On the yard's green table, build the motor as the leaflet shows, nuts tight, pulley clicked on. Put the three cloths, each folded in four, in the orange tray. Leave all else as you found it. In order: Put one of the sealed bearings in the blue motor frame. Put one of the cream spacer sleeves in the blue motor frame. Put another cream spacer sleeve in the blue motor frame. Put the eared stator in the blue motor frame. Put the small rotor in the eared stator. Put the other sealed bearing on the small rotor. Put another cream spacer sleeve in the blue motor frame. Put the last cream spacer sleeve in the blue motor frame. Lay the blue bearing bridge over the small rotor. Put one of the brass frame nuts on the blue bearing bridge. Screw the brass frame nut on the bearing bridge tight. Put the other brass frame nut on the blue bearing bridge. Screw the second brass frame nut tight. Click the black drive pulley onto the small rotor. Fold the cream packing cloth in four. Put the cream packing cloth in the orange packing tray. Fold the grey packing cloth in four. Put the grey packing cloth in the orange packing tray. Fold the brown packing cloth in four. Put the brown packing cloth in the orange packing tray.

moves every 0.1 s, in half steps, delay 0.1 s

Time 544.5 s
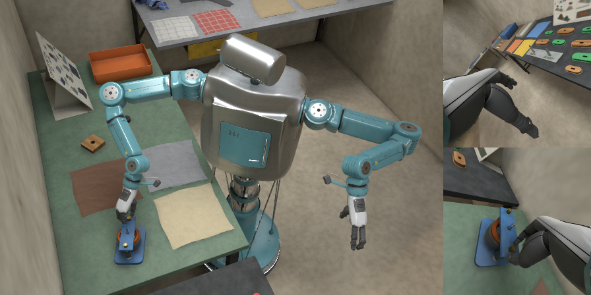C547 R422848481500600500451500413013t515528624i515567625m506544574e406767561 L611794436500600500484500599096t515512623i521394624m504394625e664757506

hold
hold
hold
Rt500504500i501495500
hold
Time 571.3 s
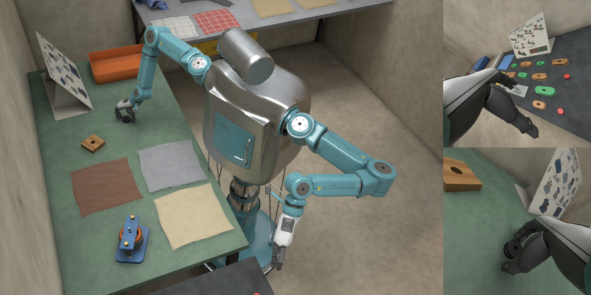C547 R393873644499600501408499539063t515508625i521586626m504586625e439761655 L553794419500600500525500597096t515512623i521394624m504394625e630757461

Ri500496500m500495500
Rt500504500i500495500m500495500
Rt500504500m500495500
Ri500495500m500495500
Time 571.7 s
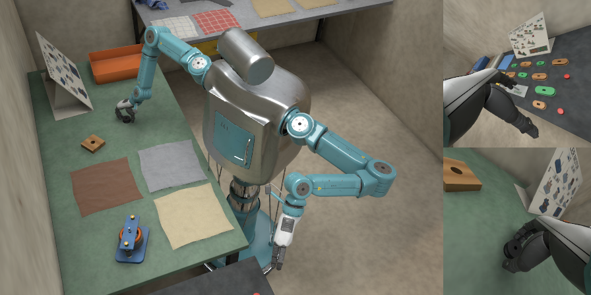C547 R392873644499600501408499539051t516514625i521580626m504579625e439761655 L553794419500600500525500597096t515512623i521394624m504394625e630757461

Rt499504500i500495500m500495500
Rt499504500i500494500m500495500
Rt500504500i500494500m500495500
Rt500504500i500494500m500495500
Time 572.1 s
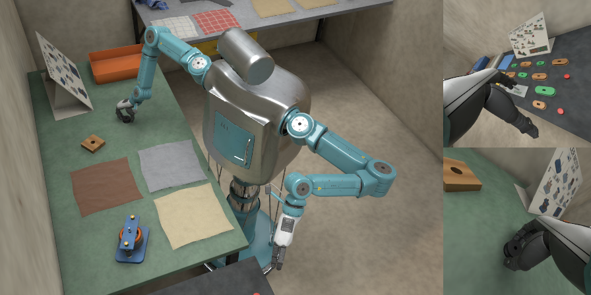C547 R392873644499600501408499539040t515518625i521573626m504573625e439761655 L553794419500600500525500597096t515512623i521394624m504394625e630757461

Rt500505500i500494500m500495500
Rt500500499i500499500m500495500
Rm500495500
Rt501509498i500493498m500498499
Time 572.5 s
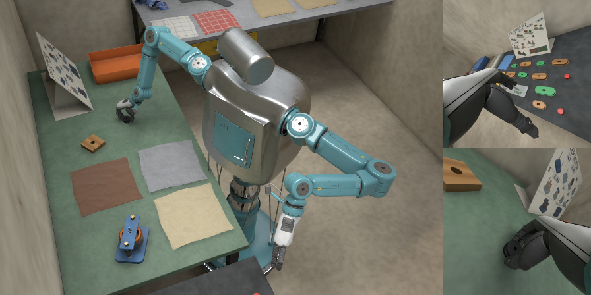C547 R392873644499600501408499539035t515519624i521570626m504568626e440761655 L553794419500600500525500597096t515512623i521394624m504394625e630757461

Rt502526494i499483495m500495497
Rt502531492i499481494m500493497
Ri499481494m500492497
Ri499480494
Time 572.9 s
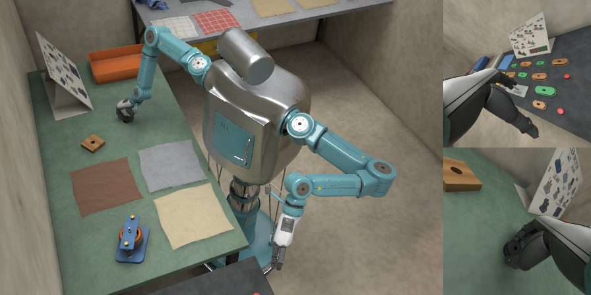C547 R393873644499600501408499539031t515522624i521569625m504567625e439761655 L553794419500600500525500597096t515512623i521394624m504394625e630757461

Rt503529491m501491497
Rt503530491i499479494
Rt503531490i499479493
R500494500i499478493
R500484500t504532489i499477492m500490496
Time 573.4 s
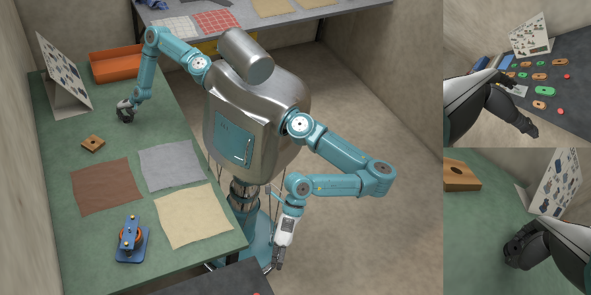C547 R392873644499600501408499539031t515522624i521569626m504568625e440760655 L553794419500600500525500597096t515512623i521394624m504394625e630757461

R500472500t504533489
R500462498
R497452491t504534488i498476491m501489496
R493446479t504535488
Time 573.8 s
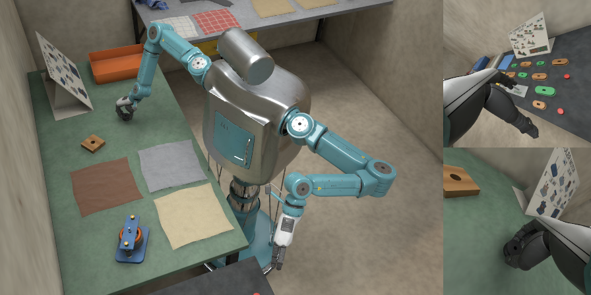C547 R392868644499600501408499539031t515522624i522568626m504567625e443757658 L553794419500600500525500597096t515512623i521394624m504394625e630757461

R488444460t504536487i498475491
R483446441
R480454424500498500500t505537486i499474490
R477464415500494500500t505538486m501488496
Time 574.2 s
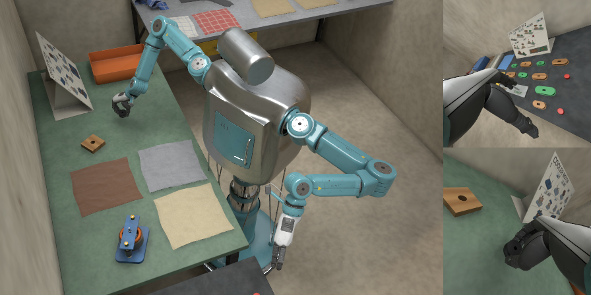C547 R390856636499600501408499539031t515522624i520568625m504567625e446753660 L553794419500600500525500597096t515512623i521394624m504394625e630757461

R475470413500490500500
R474474411498484500500
R478478409498482500500
R480478410500482500500
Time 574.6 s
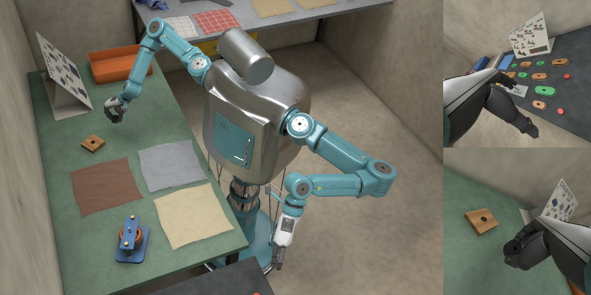C547 R385849618500600500405500532031t516522624i520568625m504567625e441755656 L553794419500600500525500597096t515512623i521394624m504394625e630757461

R484478410500480500500
R488480409500480500500
R494482408500482500500
R501484407500482500500t502538486m500489496
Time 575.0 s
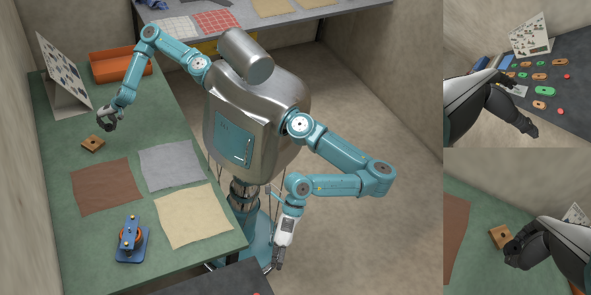C547 R382845598500600500402500518031t516522624i519568625m504567625e435759650 L553794419500600500525500597096t515512623i521394624m504394625e630757461

R505484406498482500500
R509484406498480502500
R513486407500480502500
R515488407500482500500
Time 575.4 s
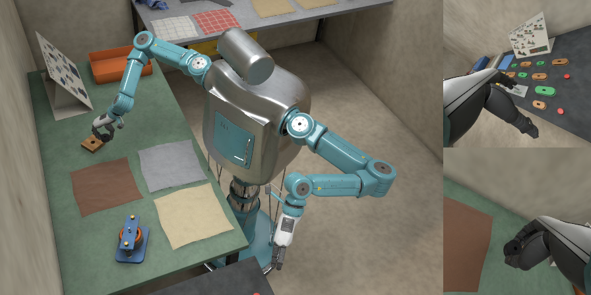C547 R383841576499600500400499503031t515522624i519568625m503567625e426765639 L553794419500600500525500597096t515512623i521394624m504394625e630757461

R517488407500482500500e468512446
R517488407500482500500e469510440
R517486407500480500500
R519490408500480500500
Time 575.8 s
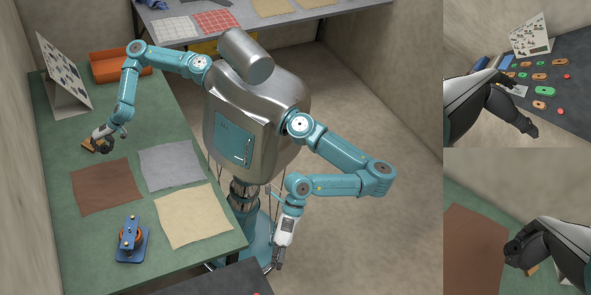C547 R386839558499600500400499491031t515522624i519568625m503567625e421767630 L553794419500600500525500597096t515512623i521394624m504394625e630757461

R519488408498482500500
R520490410498482500500
R527490409500482500500
R529490409500482500500
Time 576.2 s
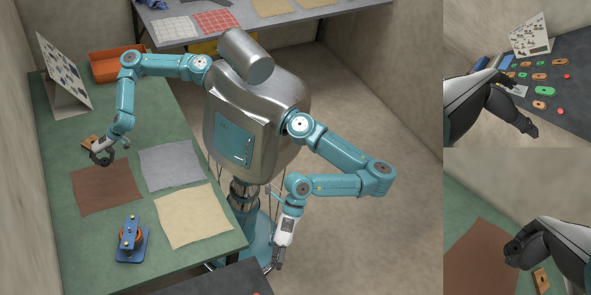C547 R391837539500600500403500477031t515522624i519568625m503567625e416771616 L553794419500600500525500597096t515512623i521394624m504394625e630757461

R533492410500480500500
R534494412498480500500e494502426
R538496415498482500500
R540496415500482500500
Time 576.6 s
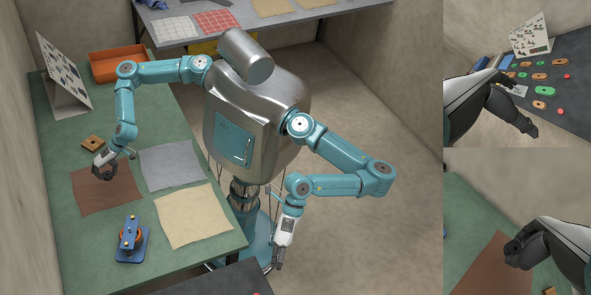C547 R398835517500600500408500462031t515522624i519568625m503567625e414773597 L553794419500600500525500597096t515512623i521394624m504394625e630757461

R544498416500482500500
R546496416500480500500t502538486
R546498416500480500500
R544498416498482500500e516502428
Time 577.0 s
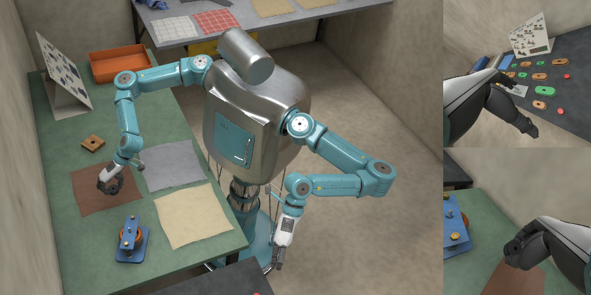C547 R407834501500600500413500451031t514522624i519568625m503567625e416774586 L553794419500600500525500597096t515512623i521394624m504394625e630757461

R543498418498484500500e520500426
R545498418498486502500e526502425
R543500422
R538502429500496500500
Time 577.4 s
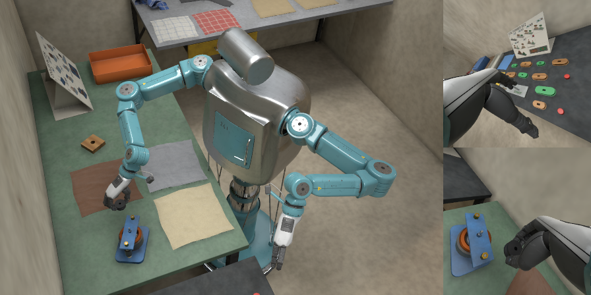C547 R416834484500600500419500441031t513522624i519568625m503567625e420775570 L553794419500600500525500597096t515512623i521394624m504394625e630757461

R532506440
R526510451
R517514466
R511516483
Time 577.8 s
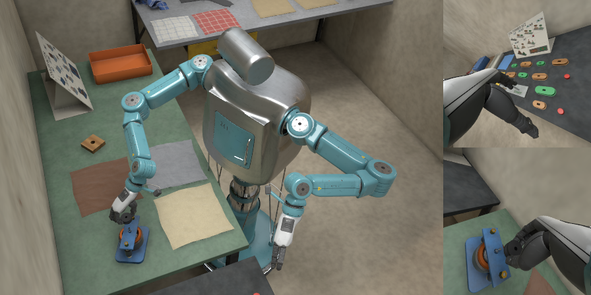C547 R423835470500600500421500439031t513522624i519568625m503567625e427777557 L553794419500600500525500597096t515512623i521394624m504394625e630757461

R505514495
R500508498
hold
hold
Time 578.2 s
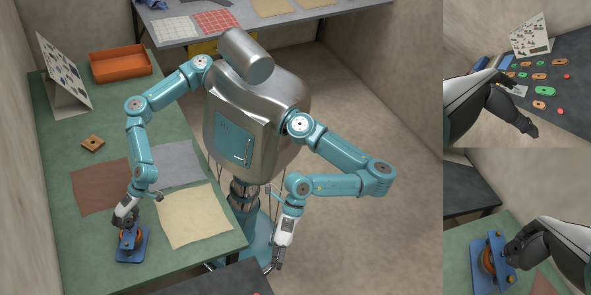C547 R425838468500600500421500439031t513522624i519568625m503567625e429778555 L553794419500600500525500597096t515512623i521394624m504394625e630757461

hold
R500506500
R498512498
R498516498
R498516498
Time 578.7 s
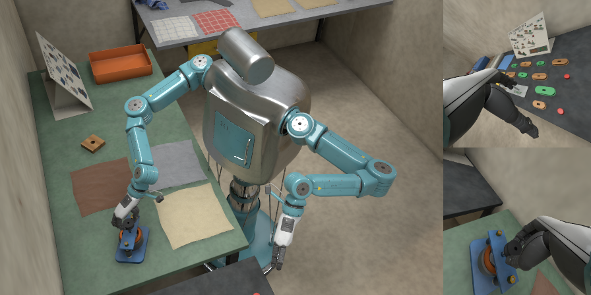C547 R425840468500600500421500439031t513522624i519568625m503567625e430779554 L553794419500600500525500597096t515512623i521394624m504394625e630757461

R500514498
R500510498
hold
R500502500
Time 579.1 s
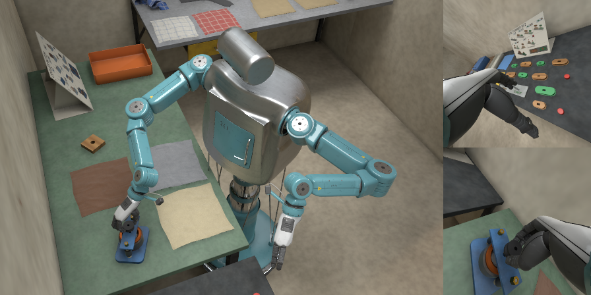C547 R424842467500600500421500439031t513522624i519568625m503567625e431780554 L553794419500600500525500597096t515512623i521394624m504394625e630757461

hold
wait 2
R500502500
R500504500
R500506500
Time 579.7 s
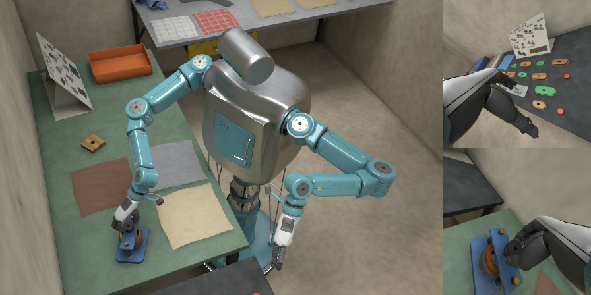C547 R424843467500600500421500439031t513522624i519568625m503567625e431781554 L553794419500600500525500597096t515512623i521394624m504394625e630757461

R500506500
R500506500e501496496
R500506498
R500504498
